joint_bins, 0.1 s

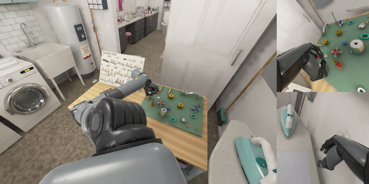R joints 12 46 -12 130 37 -86 30, 527 -238 1109, 0 0 -100, 98 18 0, 34, tips 17 21 123, 26 72 125, 6 72 125, -15 72 121. L joints -39 40 38 110 59 -58 -8, 300 637 980, -1 1 -100, -96 -28 0, 7, tips 17 -29 108, 25 -61 109, 6 -45 66, -13 -42 59. Torso joints 790. Base. Head 77 43. Camera 70 81 1551, 17 72 -68, 97 -23 0

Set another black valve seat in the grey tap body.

128 128 128 128 128 128 128 92 128 128 128 128 128 128 128 128 128 128 128 128 121 117 132 134 113 128 146 0 128 128 128 128 128 128 128 128 128 128 128 128 128 128 128 128 128 128
